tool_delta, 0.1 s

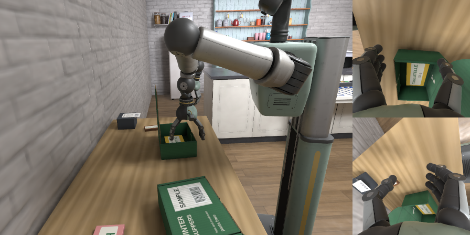R 73 387 1392, -24 97 5, 91 24 -35, 65, tips 0 -42 145, 23 41 146, 0 41 146, -23 41 147. L 36 413 907, 0 100 0, -99 0 -13, 119, tips 0 69 145, 23 -68 146, 0 -68 146, -23 -67 146. Base. Camera 541, -1 34 94, 100 3 0

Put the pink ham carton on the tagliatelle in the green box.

R500500500500500500501t500500500i500500500m500501500r500501500 L554493499500500501501t500501500m500500500r500500500 B500500500
